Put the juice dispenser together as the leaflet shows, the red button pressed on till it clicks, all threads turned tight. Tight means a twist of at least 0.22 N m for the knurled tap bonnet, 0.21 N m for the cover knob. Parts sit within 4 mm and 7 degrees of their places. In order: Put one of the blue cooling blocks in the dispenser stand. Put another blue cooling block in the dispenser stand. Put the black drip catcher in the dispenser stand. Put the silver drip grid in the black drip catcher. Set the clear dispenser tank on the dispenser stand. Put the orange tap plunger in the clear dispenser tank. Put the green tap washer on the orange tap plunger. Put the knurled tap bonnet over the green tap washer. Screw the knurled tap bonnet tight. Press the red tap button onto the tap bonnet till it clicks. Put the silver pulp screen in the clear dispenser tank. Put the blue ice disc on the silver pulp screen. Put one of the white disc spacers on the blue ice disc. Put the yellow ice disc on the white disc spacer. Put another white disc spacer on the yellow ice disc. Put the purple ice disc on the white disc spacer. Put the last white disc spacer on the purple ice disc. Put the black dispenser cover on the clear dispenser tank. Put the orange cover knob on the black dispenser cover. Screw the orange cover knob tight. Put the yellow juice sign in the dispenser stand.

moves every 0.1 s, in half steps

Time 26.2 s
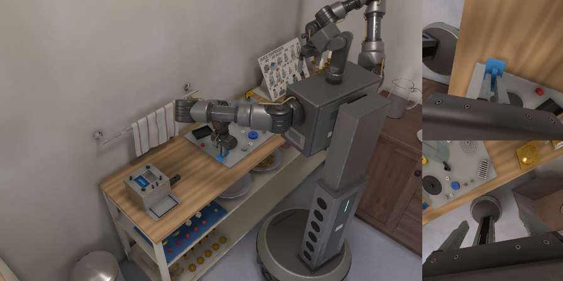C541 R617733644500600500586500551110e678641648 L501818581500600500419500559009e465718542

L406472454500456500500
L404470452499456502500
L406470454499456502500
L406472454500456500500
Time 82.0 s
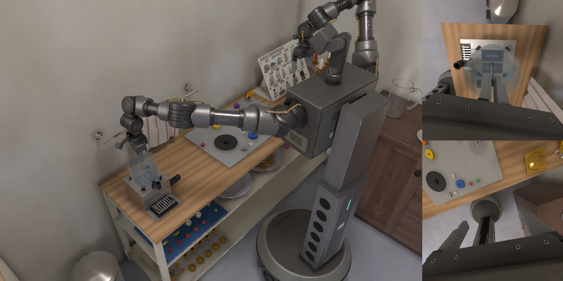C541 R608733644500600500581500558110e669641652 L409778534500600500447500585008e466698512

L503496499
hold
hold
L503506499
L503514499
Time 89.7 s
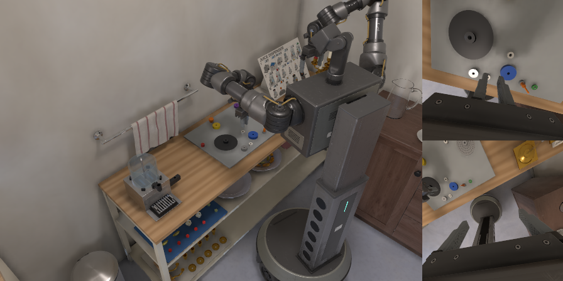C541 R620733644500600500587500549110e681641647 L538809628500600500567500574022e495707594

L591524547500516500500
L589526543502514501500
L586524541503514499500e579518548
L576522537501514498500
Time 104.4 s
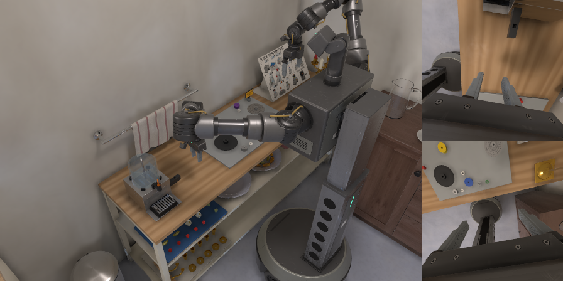C541 R595733641500600500573500569110e654642658 L473801558500600499440500580040e468705505

L568526567500524500500
L559522559502520501500
L548518547503516499500
L532514528501510498500
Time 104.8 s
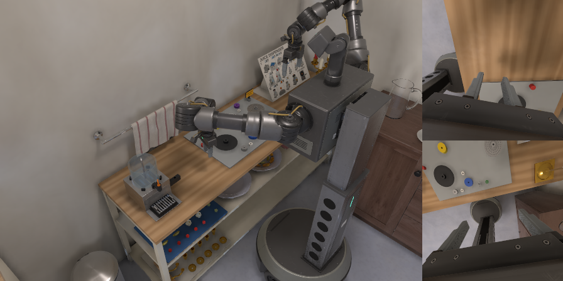C541 R595733641500600500573500569110e654642657 L486806571500600500453500588040e469707520

L520508521500506500500
L511504509
L503500502500502500500
hold
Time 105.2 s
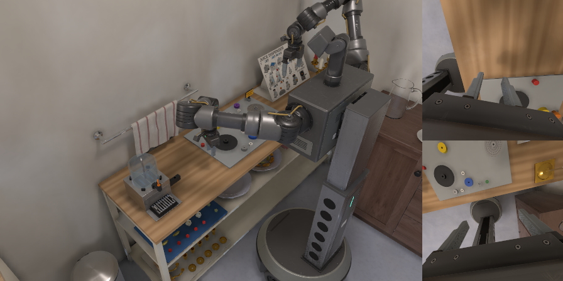C541 R595733641500600500573500569110e654642657 L489808573500600500456500590040e470708524

hold
L500500500 B500500499
B500500490
B500500474
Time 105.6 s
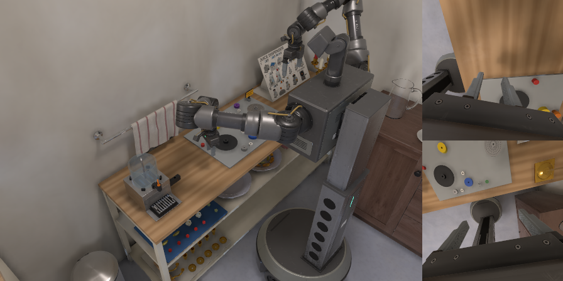C541 R595733641500600500573500568110e655642657 L489807574500600500457500590040e470708525

R503500502 B500500456
L504498505 B500500443
B500500436
B500500435
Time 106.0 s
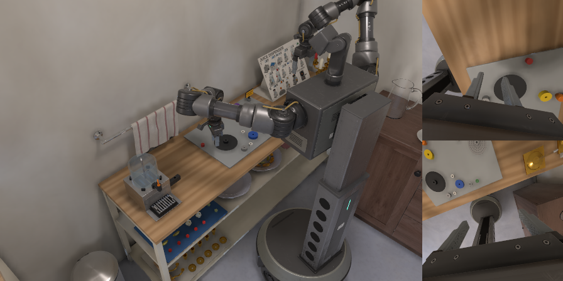C541 R612733644500600500583500556110e673642651 L496807595500600500471500596040e469708549

R501500498 B500500441
B500500453
B500500469
R497498498 L497502498 B500500487
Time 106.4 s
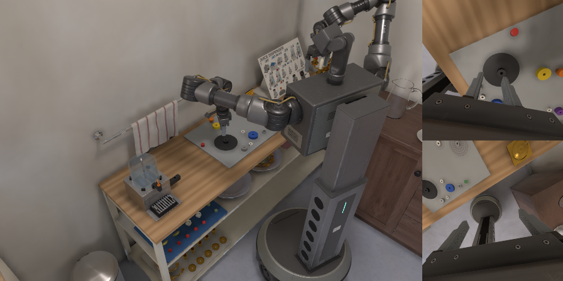C541 R628733644500600500590500543110e689642642 L506807613500600500486500599040e473708572

R494498498 L496502495
hold
R498500499 L498500499
hold
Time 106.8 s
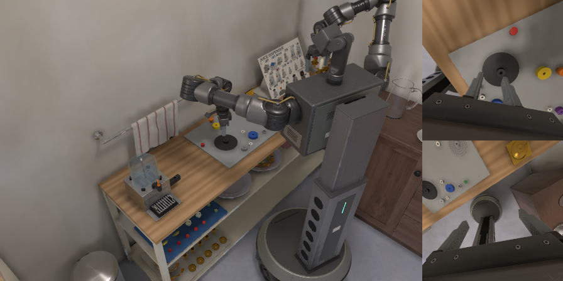C541 R627733644500600500590500543110e689642642 L505808613500600500486500599040e473708572

hold
hold
hold
hold
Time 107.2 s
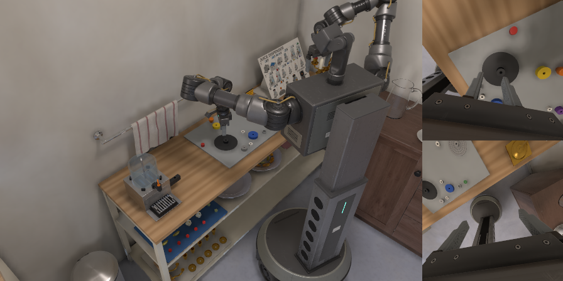C541 R628733644500600500590500543110e689642642 L506808613500600500486500599040e473708572

L521506512500502500500
L545514526500504500500
L568522539500506500500
L584526547500508500500
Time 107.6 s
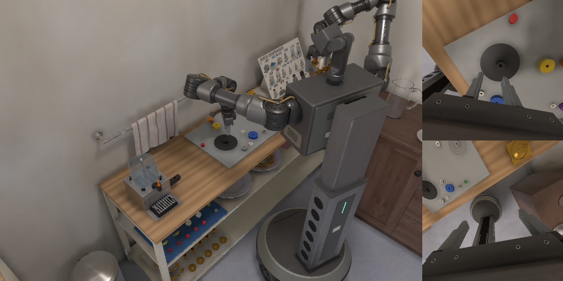C541 R627733644500600500590500543110e689642642 L512810616500600500488500599040e477711579

L594528551500508500500
L594530551500508500500e571524581
L595530552500508500500e577524579
L595528552500508500500e582526575
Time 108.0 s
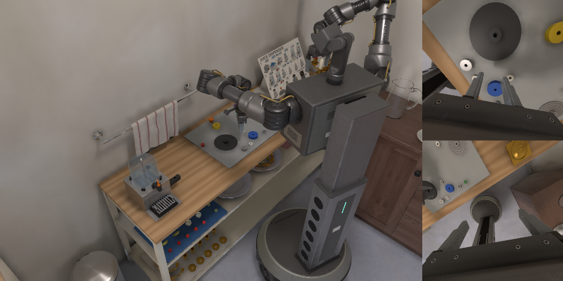C541 R628733644500600500590500543110e689642642 L534817628500600499494501600040e492717597

Re500500500 L594528551500508500500e582526565
L595528552503508499500e585530557
L595528552503508499500e590528553
L594532551500508500500e596530550
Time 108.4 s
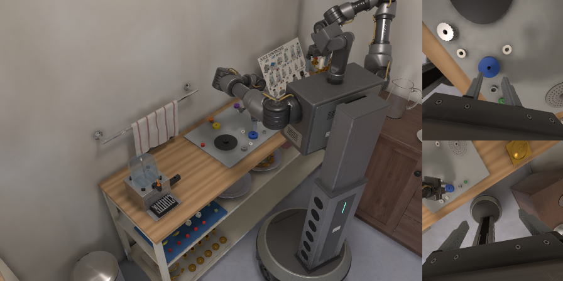C541 R628733644500600500590500543110e689642642 L554823639500600500500500600040e511723610

L586528548500508500500e593526541
L582524546503508499500
L569520537503506499500
L556518528500506500500
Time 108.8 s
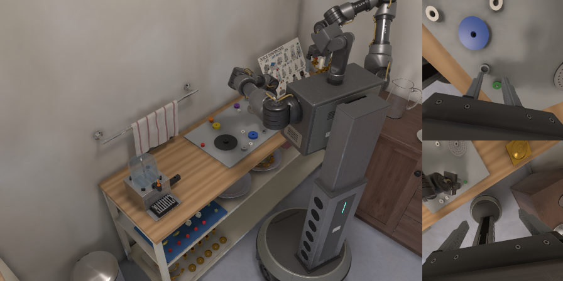C541 R628733644500600500590500543110e689642642 L571828648500600500506500600040e529728617

L539512521
L524508514
L512504508
L503500502
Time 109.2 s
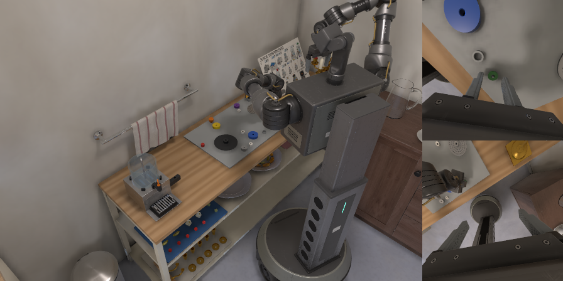C541 R628733644500600500590500543110e689642642 L577830652500600499507501600040e537730618

hold
hold
hold
hold
hold
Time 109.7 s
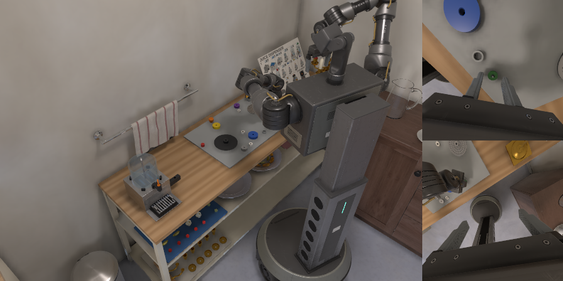C541 R628733644500600500590500543110e689642642 L577830652500600500507500600040e537730618

L500510500
L499520502
L500522500
L500516500
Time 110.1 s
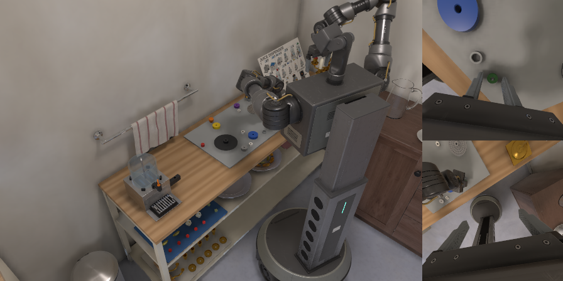C541 R628733644500600500590500543110e689642642 L577834652500600500507500600040e538732618

L500508500
hold
hold
L500500500500502500495
hold
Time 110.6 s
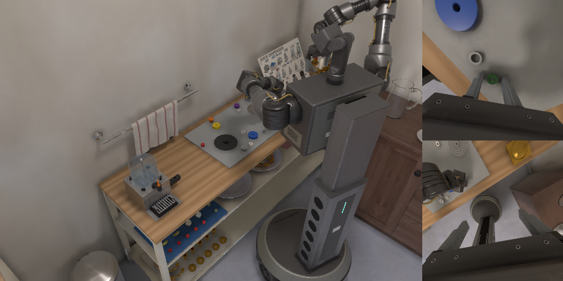C541 R628733644500600500590500543110e689642642 L577834652500600500508500600036e538733618

L500500500500500500495
hold
L500500500500500500495
hold
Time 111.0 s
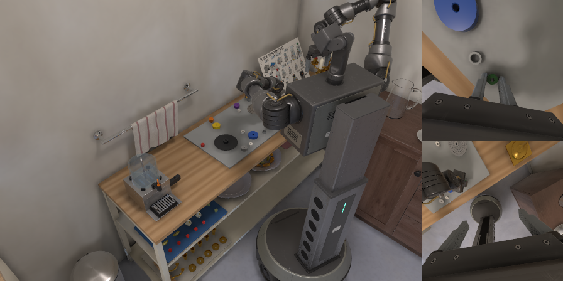C541 R628733644500600500590500543110e689642642 L577834652500600500508500600026e538733618

L501500498500500500495
hold
L500498500500500500495
hold
L500500500500500500495
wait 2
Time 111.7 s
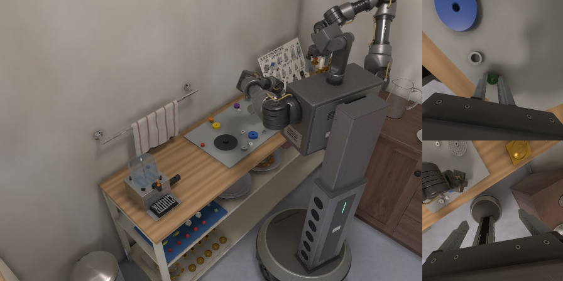C541 R628733644500600500590500543110e689642642 L577834652500600500508500600023e538733618

hold
L498478499
L493456496500498500500
L471446485500492500500
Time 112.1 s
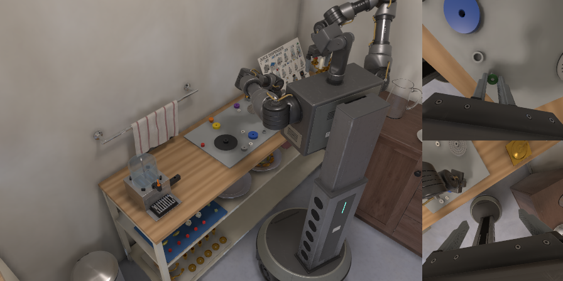C541 R628733644500600500590500543110e689642642 L576829651500600500507500600023e536730618

L446448469500486500500e427460487
L422458458500480500500e407464474
L410468451500476500500e401472465
L408474450498476499500e404478460
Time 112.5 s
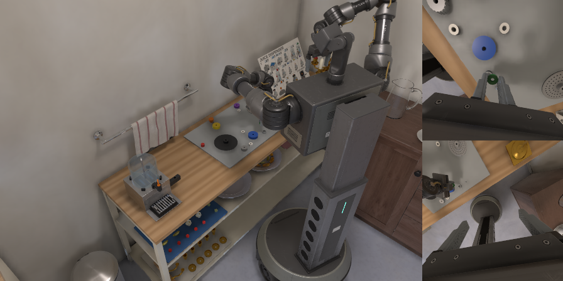C541 R628733644500600500590500543110e689642642 L559820643500600501491499600023e518723613

L409476449498476499500e405482451
Re499498502 L409474449498476499500e410480447
L409474449500476500500
L408476448499476502500
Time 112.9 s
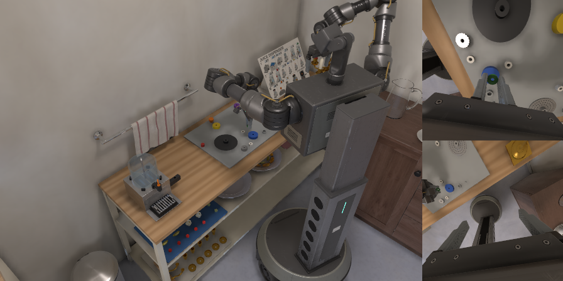C541 R628733644500600500590500543110e689642642 L540815632500600501474500597023e498719602

L408472450499476502500
L408474450498476499500
L411476450498476499500
Re498500499 L413476451500476500500e439476425
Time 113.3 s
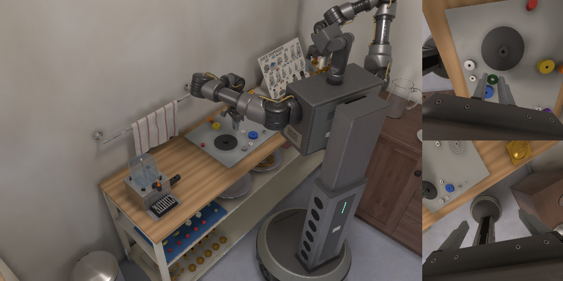C541 R628733644500600500590500543110e689642642 L521809621501600500457500590023e482715586

L421478456499478502500
L435482464499482502500
L450486471500486500500
L463490480500490500500
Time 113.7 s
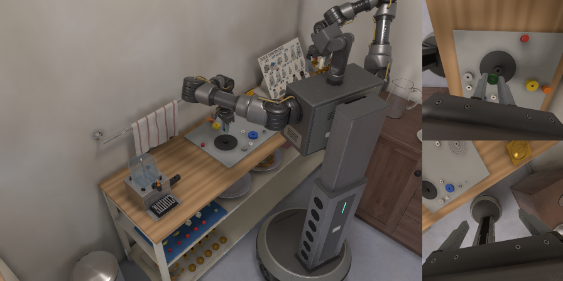C541 R628733644500600500590500543110e689642642 L508806614500600500446500584023e473711573

L475494488
L487496494499498502500
hold
hold
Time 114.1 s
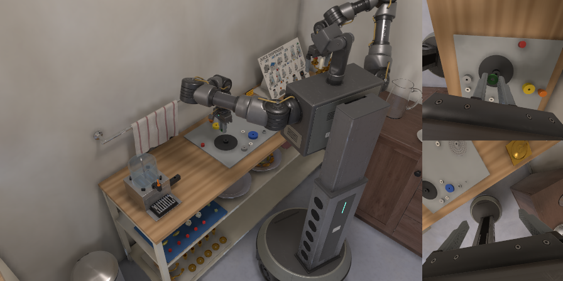C541 R628733644500600500590500543110e689642642 L505805613500600500445500583023e472710570

hold
hold
hold
B500500504
B500500517
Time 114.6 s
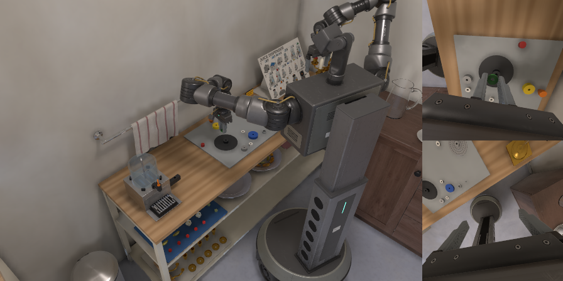C541 R627733644500600500590500544110e689642642 L505805612500600500444500583023e472710570

B500500535
L498502496 B500500551
R492498497 L496502495501498498500 B500500561
B500500566
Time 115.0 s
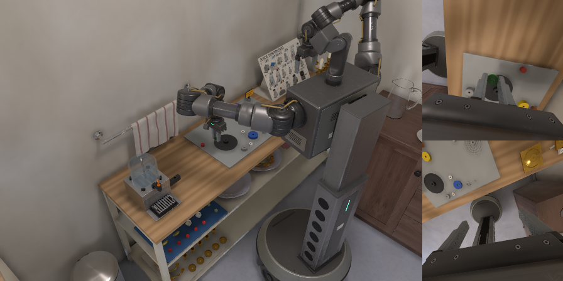C541 R610733644500600500582500557110e674642650 L495805592500600500431500573023e469711548

B500500563
B500500555
L502498501 B500500541
B500500523
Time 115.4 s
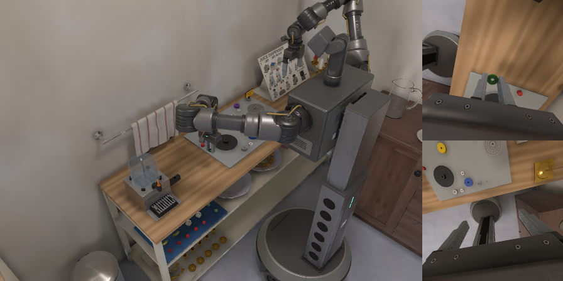C541 R594733641500600500573500569110e655642657 L488805573500600500421500562023e469711523

R503502502
R505502503 L502498504
hold
L502500501500502500500
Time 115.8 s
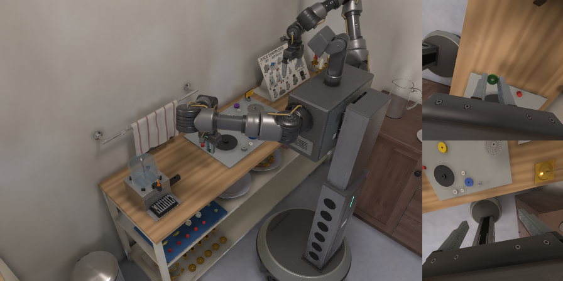C541 R595733641500600500572500569110e653642658 L488805573500600500421500562023e469711521

hold
hold
L500500500
hold
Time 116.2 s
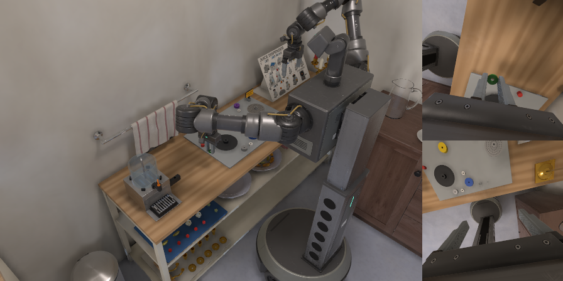C541 R594733641500600500572500569110e654642658 L488805573500600500422500562023e469711521

hold
hold
L482492483500492500500
L462486463500482500500
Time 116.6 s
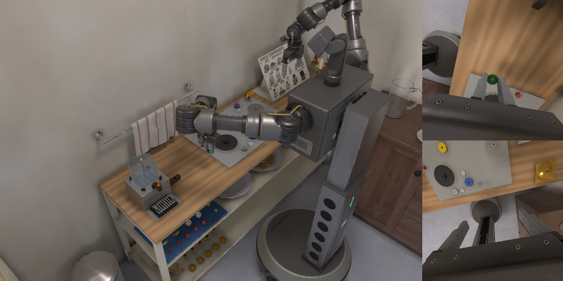C541 R594733641500600500572500569110e654642658 L486804571500600500419500559023e469710520

L441478444500470500500
L429472430500464500500
L423468424500462500500
L423468424500462500500e507472418
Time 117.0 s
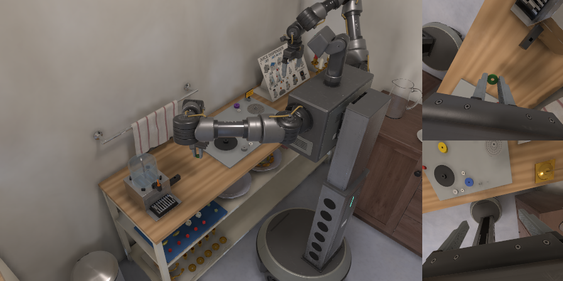C541 R594733641500600500572500569110e654642658 L471798556501600500407500536023e468708502

L422470426499460502500e510466427
L422468426499460502500e512478436
L423468424497460501500e512490436
L422470423498460499500e512492446
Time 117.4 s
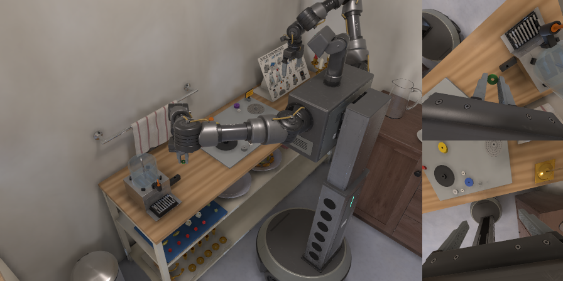C541 R594733641500600500572500569110e654642658 L454792540501600500400501508023e471703487

L422472423500460500500
L422468426499462502500
L425468428499462502500e510484475
L429470433499464502500e507480486
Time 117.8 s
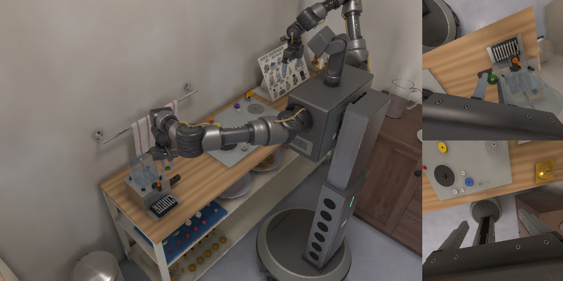C541 R594733641500600500572500569110e654642658 L438785524501600501402501479023e473702479

L440476445499470502500
L452482456497478501500
L465486469499484502500
L479492481499490502500
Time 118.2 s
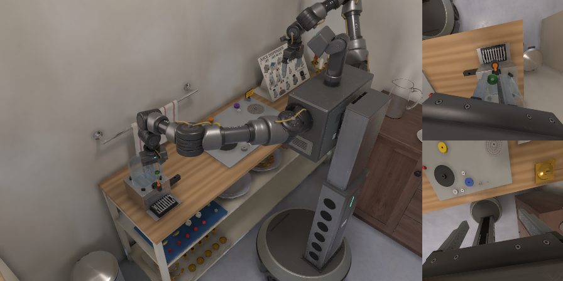C541 R594733641500600500572500569110e654642658 L429782516500600500407500464023e474700478

L489496491
L498498496500498500500
hold
hold
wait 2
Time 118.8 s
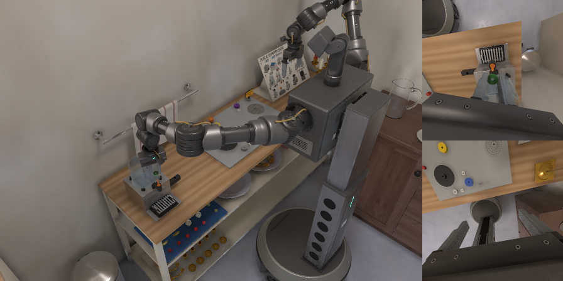C541 R594733641500600500572500569110e653642658 L428781515500600500407500463023e474700478

hold
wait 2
L503518499
L505534496
L503536495
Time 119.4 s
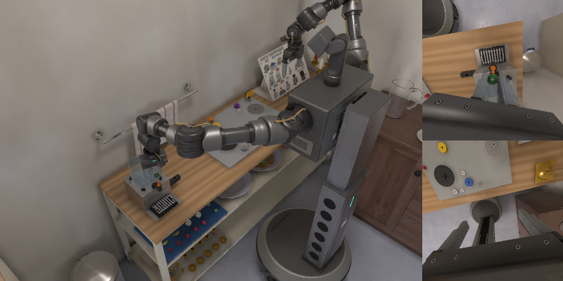C541 R594733641500600500572500569110e653642658 L429786515500600500407500463023e474702478

L501528496
L501522498
L501516498
L500512500
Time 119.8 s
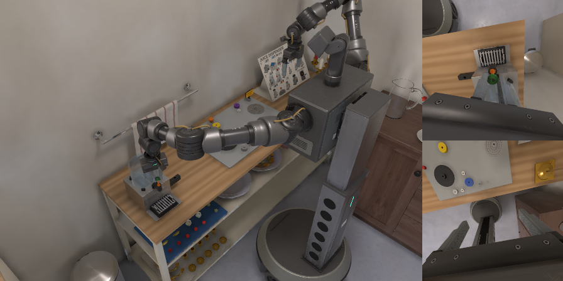C541 R594733641500600500572500569110e653642658 L429790514500600500407500463023e473704477

L500512500
hold
L500502500
hold
hold
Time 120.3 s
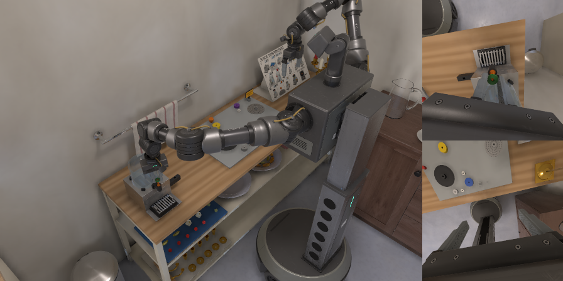C541 R594733641500600500572500569110e653642658 L428792514500600500407500463023e473705477

L500514500
L500528500
L501532498
L500526500
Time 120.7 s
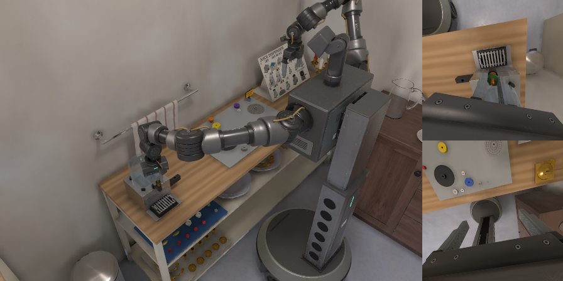C541 R594733641500600500572500569110e653642658 L429796514500600500407500463023e473707478

L501518498
L502510501
L502506501
hold
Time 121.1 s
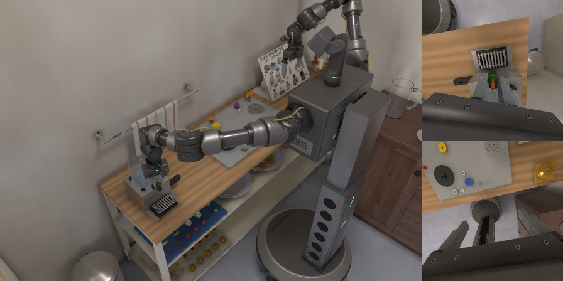C541 R594733641500600500572500569110e653642658 L429799514500600500407500463023e473708478

hold
L500500500500500500510
hold
hold
hold
